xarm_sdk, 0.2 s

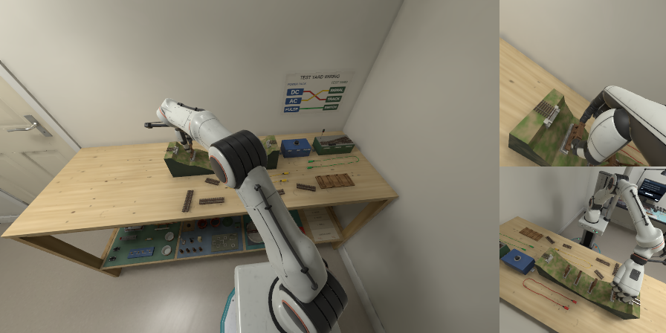R 749 396 162, -1 0 -100, 100 0 -1, 23, tips 21 36 176, 22 97 178, 9 64 88, -14 61 79, -31 60 72. Base. Camera 22 150 725, 69 -7 -72, -10 -99 0
arm.set_servo_cartesian([749.0, 396.5, 162.3, -179.5, -0.1, 90.1])
arm.set_gripper_position(143)
arm.move_thumb(21.2, 36.1, 176.2)
arm.move_index(21.8, 96.5, 177.5)
arm.move_middle(9.4, 64.1, 88.5)
arm.move_ring(-14.0, 60.6, 79.5)
arm.move_little(-31.0, 59.5, 72.3)
base.move(0.0, 0.0, 0.0)

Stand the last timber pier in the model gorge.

arm.set_servo_cartesian([748.8, 395.8, 160.4, -180.4, -0.2, 90.1])
arm.set_gripper_position(48)
arm.move_thumb(22.4, 44.7, 174.7)
arm.move_index(22.8, 88.3, 175.7)
arm.move_middle(9.4, 63.5, 88.8)
arm.move_ring(-14.1, 60.6, 79.6)
arm.move_little(-30.1, 59.1, 72.9)
